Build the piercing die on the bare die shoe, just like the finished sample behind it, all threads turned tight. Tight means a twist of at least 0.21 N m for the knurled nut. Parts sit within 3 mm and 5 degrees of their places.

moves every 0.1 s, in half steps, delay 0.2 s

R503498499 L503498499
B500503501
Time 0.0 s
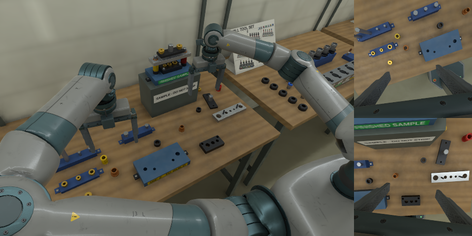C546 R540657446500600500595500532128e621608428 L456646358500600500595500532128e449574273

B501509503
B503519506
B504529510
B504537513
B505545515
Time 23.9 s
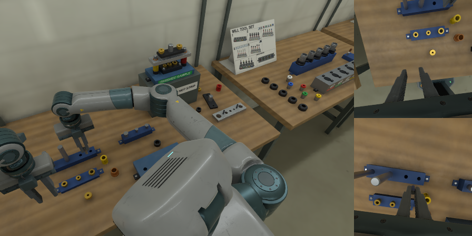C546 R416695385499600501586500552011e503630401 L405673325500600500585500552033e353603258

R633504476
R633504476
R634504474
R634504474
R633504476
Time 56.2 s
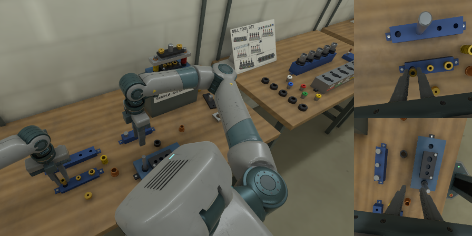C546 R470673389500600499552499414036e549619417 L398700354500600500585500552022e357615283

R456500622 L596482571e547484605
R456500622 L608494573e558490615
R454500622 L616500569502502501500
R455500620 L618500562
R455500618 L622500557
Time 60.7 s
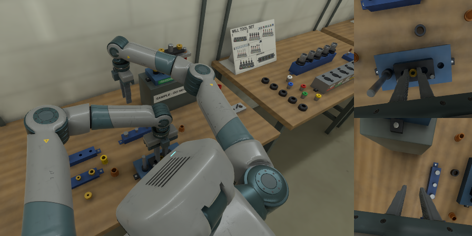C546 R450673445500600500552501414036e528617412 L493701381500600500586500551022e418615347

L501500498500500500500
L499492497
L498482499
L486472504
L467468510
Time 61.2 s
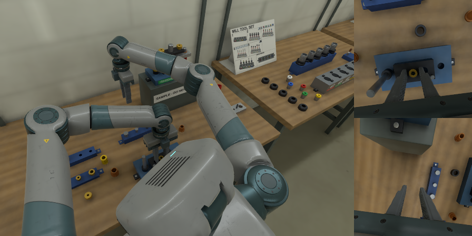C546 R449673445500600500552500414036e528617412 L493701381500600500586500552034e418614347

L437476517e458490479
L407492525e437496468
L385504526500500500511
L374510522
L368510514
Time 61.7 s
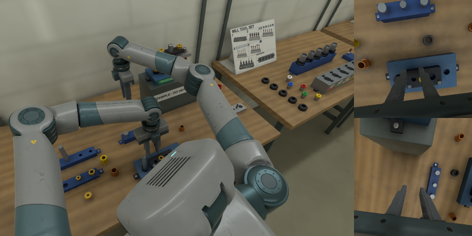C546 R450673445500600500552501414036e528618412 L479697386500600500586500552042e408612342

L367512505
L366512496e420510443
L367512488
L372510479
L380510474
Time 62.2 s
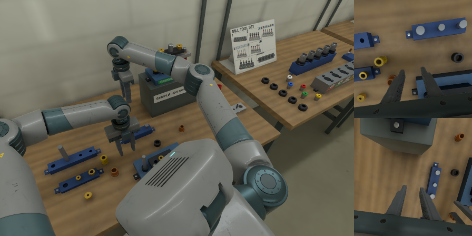C546 R449673445500600500552501414036e528617412 L449700388500600500586500552045e389614330

L402508473
L429506478
L461504484
L484502492
hold
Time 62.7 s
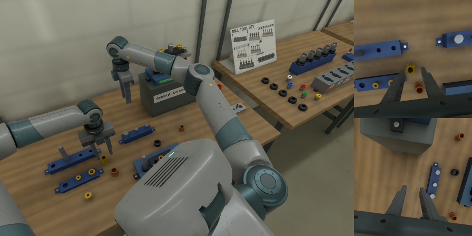C546 R449673445500600500552500414036e528617412 L429702384500600500586500552045e377616319

hold
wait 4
L503498499
hold
hold
hold
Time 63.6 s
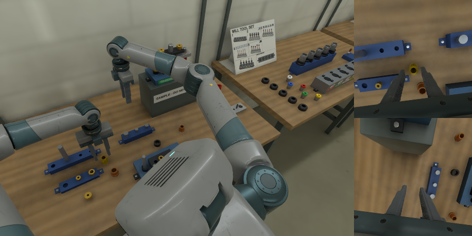C546 R449673445500600500552500414036e528617412 L429702383500600500586500552045e377617318

L503510499
L503522499e506512508
L503534499
L503534499
L503530499
L501522498
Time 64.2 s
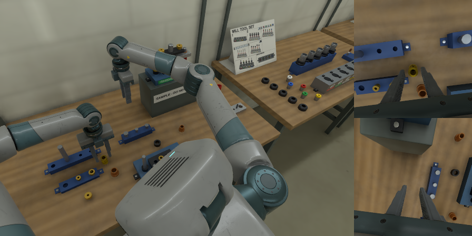C546 R449673445500600500552500414036e528617412 L429707384500600500586500552045e378619319

L501514498
hold
hold
L501498498500500500460
L501498498500500500460
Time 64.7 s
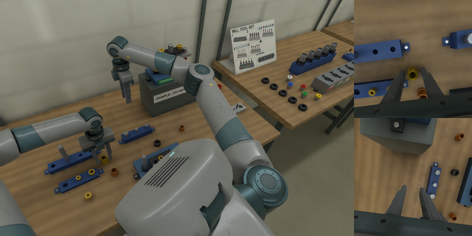C546 R449673445500600500552500414036e528617412 L429711384500600500586500552045e378621320

L501498498500500500472
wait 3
R513504492 L508484496
R529512484 L517470493
R556528473 L540444488
R582538465500500500505 L563424483
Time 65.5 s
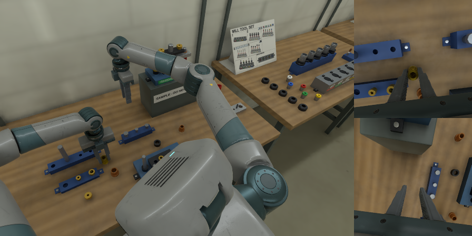C546 R450673444500600501552501414036e530618413 L429710384500600500586500552027e378620320

R605548460 L583412480e530444523
R617550460 L595410476e537440528
R622552464 L602410474e544442532
R625552469 L603412472e550446534
R624554477 L603416470e554446533
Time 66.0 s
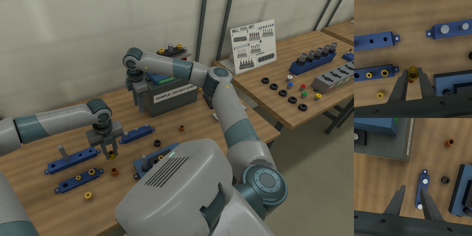C546 R470683437500600501552501414041e556625418 L445693380500600501586500552027e384608324

R626554484 L605422471e558450535
R627552493 L603436472e560458535
R625552499 L596454472e560468535
R620552503 L575478477e547482529
R607548507498500499500 L549496485
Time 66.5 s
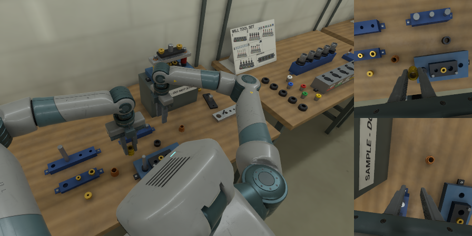C546 R497695433499600501552501414041e583631415 L468677374499600500586500552027e397596331

R582536509 L524504491
R555524506
R527512503
hold
hold
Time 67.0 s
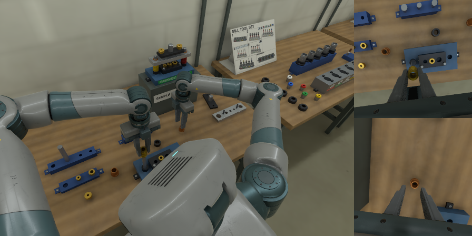C546 R516704435499600500552500414041e599635410 L477676371500600500586500552027e401596334

hold
hold
hold
L497498497
hold
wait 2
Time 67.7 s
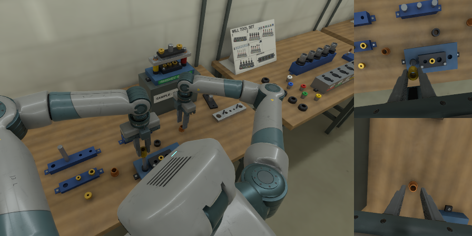C546 R517704435500600500552500414041e599635410 L476676371500600500586500552027e401596334

hold
L501506496
L501514496
L502520494
L501524496
L501538496
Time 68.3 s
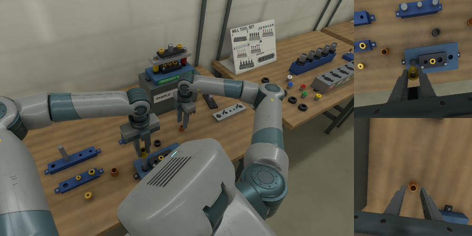C546 R517704435500600500552500414041e599635410 L476678371500600500586500552027e401597334

L499552497
L499560497
L499562497
L499564496
L501562496
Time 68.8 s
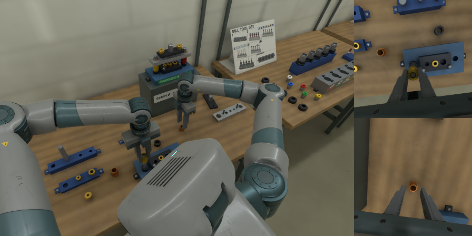C546 R517704435500600500552500414041e599635410 L476689371500600500586500552027e401604337

L501548498e500528506
L499532497
L499514497
R501496496
hold
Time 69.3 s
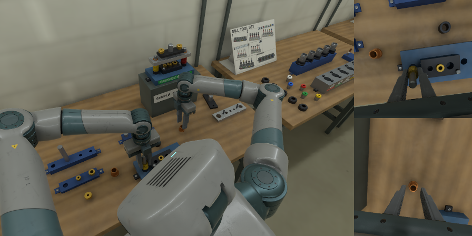C546 R517704435500600500552500414041e599635410 L476699371500600500586500552027e401610338

hold
hold
R500510500 L499502496500500500510
R500520500
R501530498
R499530497
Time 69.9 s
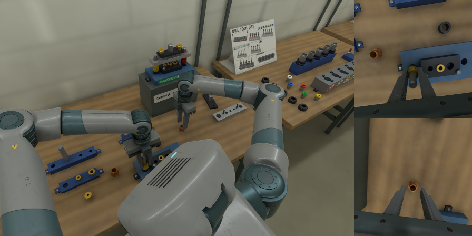C546 R517705435500600500552500414041e599636410 L476699371500600500586500552037e401610338

R499526497
R499520497
hold
R499504497
hold
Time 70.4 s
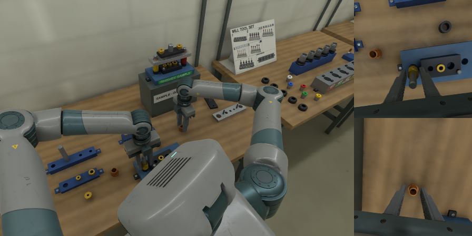C546 R517711435500600500552500414041e599638410 L476699371500600500586500552037e401610338

R499498497501500498460
hold
hold
hold
hold
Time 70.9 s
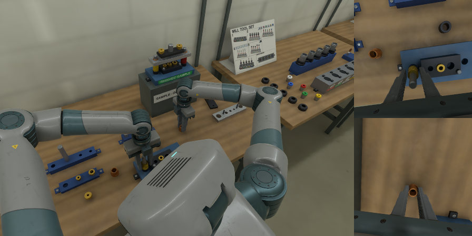C546 R517712435501600500552500414023e598638410 L476699371500600500586500552037e401610338

hold
L501486498
R499496496 L501472498
R498486493 L499446497
R494474485 L499426497
R483450469 L497412497
R471430450e482470509 L493414496500504500500
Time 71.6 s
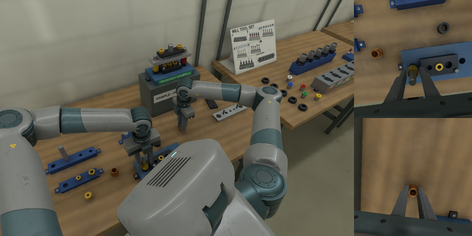C546 R517711435501600500552500414023e598638410 L476694371500600500586500552037e401605337

R459418433e473466512 L475432492500508500500
R453416422e461466514 L453454488500516500500
R448418417e454466516 L423478484500524500500
R447420414 L399494480500532500500
R448420412 L384512475500538500500
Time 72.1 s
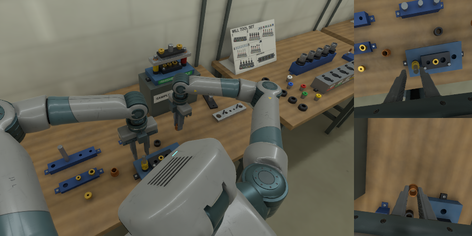C546 R510696423500600501552501414023e592631413 L471679370500600500589500546037e395598331

R446420412 L379524476500540500500e411532425
R443430407 L380540474500540500500e421538428
R441444401 L383550477499538502500
R438464396 L386556476499538502500
R435480393 L386558476499538502500
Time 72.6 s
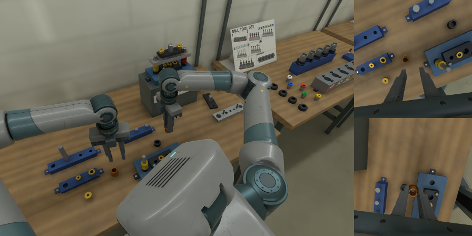C546 R497680404501600501552500414023e578622416 L446683366501600500598499519037e376605315

R436492391 L385560477500538500500
R435498393 L387558478500536500500
R443500402499500502500e404492497 L393556478500534500500e456536430
R451500415e415492494 L403552480501532503500
R466500440e439494494 L427540484501524503500
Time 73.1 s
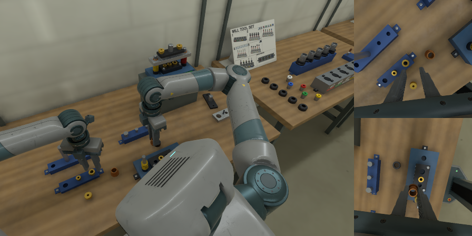C546 R483677381501600501552500414023e556619417 L421697362501600500600499491037e363616298

R479498461 L455528489501516503500
R492498480 L479514495
hold
hold
hold
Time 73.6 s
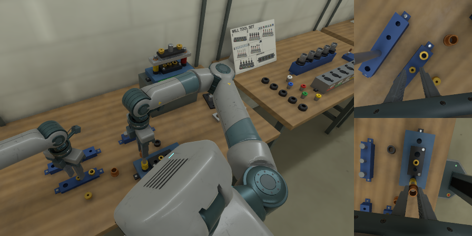C546 R476677371500600500552500414023e547618416 L408704359500600500597500476037e360619291

hold
hold
R502498501 L502496501
L504496501
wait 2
R503498499
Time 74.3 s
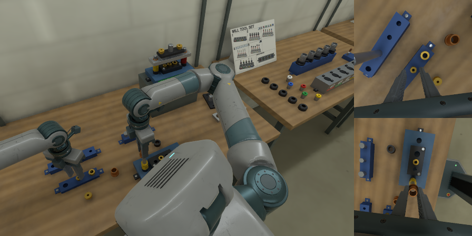C546 R476677371500600500552500414023e547618416 L408704360500600500597500476037e360619292

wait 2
R503506499
R501516498
R501522498
R501524498499500502500
R503532499
